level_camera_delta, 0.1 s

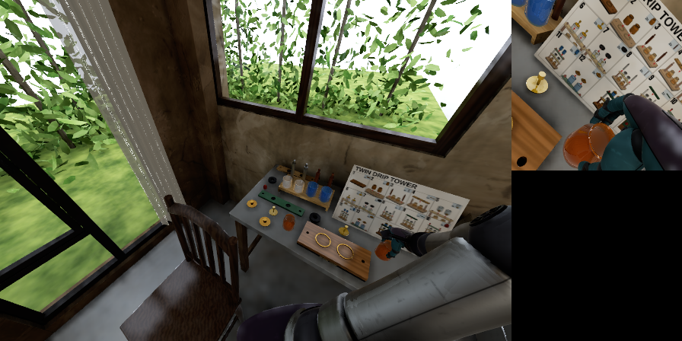R 526 661 346, 1 100 0, 40 0 92, 49, tips 15 12 124, 24 76 125, 6 77 125, -10 41 58, -21 40 53. Base. Camera 1529, 0 62 79, 100 0 0

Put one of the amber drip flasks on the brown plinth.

R435490510500481501485t500518498i499491499m500491498r500501499l500501499
